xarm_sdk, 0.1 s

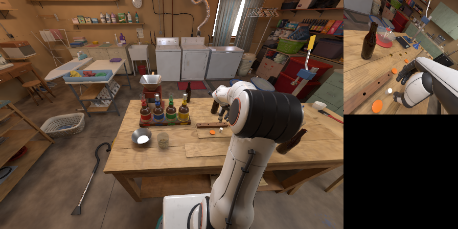R 618 -269 155, 0 1 -100, 34 -94 -1, 35, tips 21 38 177, 34 94 178, 9 94 178, -14 57 94, -30 55 84. Base. Camera 25 151 748, 75 -4 -66, -5 -100 0
arm.set_servo_cartesian([618.3, -269.3, 155.2, -179.6, -0.4, 19.8])
arm.set_gripper_position(217)
arm.move_thumb(21.4, 38.4, 176.9)
arm.move_index(33.9, 94.4, 178.2)
arm.move_middle(8.9, 94.5, 178.0)
arm.move_ring(-14.3, 56.5, 93.6)
arm.move_little(-30.4, 55.2, 84.4)
base.move(0.0, 0.0, 0.0)

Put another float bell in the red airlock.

arm.set_servo_cartesian([617.6, -279.5, 112.9, -180.0, -0.2, 16.5])
arm.move_thumb(21.5, 38.2, 176.9)
arm.move_index(33.9, 93.9, 178.1)
arm.move_middle(8.8, 93.9, 177.9)
arm.move_ring(-14.4, 56.6, 92.7)
arm.move_little(-30.0, 55.3, 84.2)
